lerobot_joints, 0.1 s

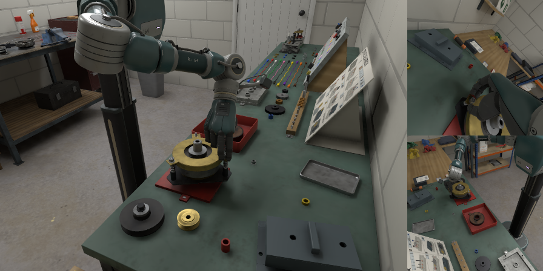R joints 80 51 -102 105 52 -99 137, 507 -272 122, 0 0 -100, 21 -98 0, 22, tips 14 28 124, 24 65 126, 6 65 125, -10 40 62, -22 39 57. Torso joints 826. Base. Camera 713 -849 534, -37 78 -51, 91 42 -2
{"j1.pos": 79.6, "j2.pos": 50.7, "j3.pos": -102.4, "j4.pos": 105.3, "j5.pos": 52.3, "j6.pos": -99.3, "j7.pos": 137.1, "grip.pos": 23, "thumb_x.pos": 14.4, "thumb_y.pos": 28.5, "thumb_z.pos": 124.4, "index_x.pos": 23.7, "index_y.pos": 65.4, "index_z.pos": 125.5, "middle_x.pos": 6.5, "middle_y.pos": 64.9, "middle_z.pos": 125.4, "ring_x.pos": -9.8, "ring_y.pos": 40.0, "ring_z.pos": 61.9, "little_x.pos": -21.5, "little_y.pos": 39.3, "little_z.pos": 57.0, "t1.pos": 825.9, "forward.pos": 0.0, "left.pos": 0.0, "turn_left.pos": 0.0}

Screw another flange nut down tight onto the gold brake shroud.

{"j1.pos": 82.5, "j2.pos": 59.5, "j3.pos": -108.0, "j4.pos": 114.5, "j5.pos": 39.6, "j6.pos": -81.8, "j7.pos": 113.3, "grip.pos": 23, "thumb_x.pos": 14.2, "thumb_y.pos": 28.0, "thumb_z.pos": 124.4, "index_x.pos": 24.0, "index_y.pos": 64.9, "index_z.pos": 125.5, "middle_x.pos": 6.5, "middle_y.pos": 64.7, "middle_z.pos": 125.5, "ring_x.pos": -9.9, "ring_y.pos": 40.6, "ring_z.pos": 64.5, "little_x.pos": -20.9, "little_y.pos": 39.1, "little_z.pos": 57.7, "t1.pos": 826.3, "forward.pos": -0.1, "left.pos": 0.0, "turn_left.pos": 0.0}
